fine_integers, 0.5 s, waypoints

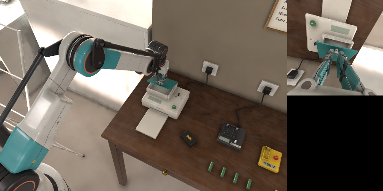R 681 497 950, 17 17 -97, -71 71 0, 17. Camera 345 -337 1932, 17 60 -78, 96 -29 -1
68078,49702,94950,-11172,26928,1337,1717

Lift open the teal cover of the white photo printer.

73078,54665,99441,-11087,26709,1464,1247
